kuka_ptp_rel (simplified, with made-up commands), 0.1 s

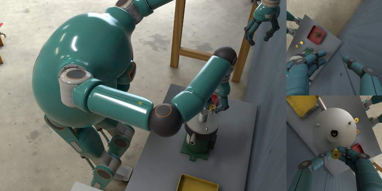R joints 116 43 -70 90 97 -97 -76, 506 -28 201, 1 -1 -100, -87 50 -1, 13, tips 0 -14 144, 12 16 146, -12 16 146. L joints 142 54 -96 56 -64 104 64, 601 205 371, 2 2 -100, 84 54 2, 42, tips 0 30 145, 12 -29 147, -12 -29 147. Torso joints 403. Base. Camera 521 -858 1098, -22 65 -73, 94 34 1

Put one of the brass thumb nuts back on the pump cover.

R: PTP_REL {A1 -0.10, A2 -0.12, A3 -0.07, A4 -0.10, A5 -0.13, A6 0.10, A7 -0.03}
R: GRIP(0.0)
L: GRIP(42.2)
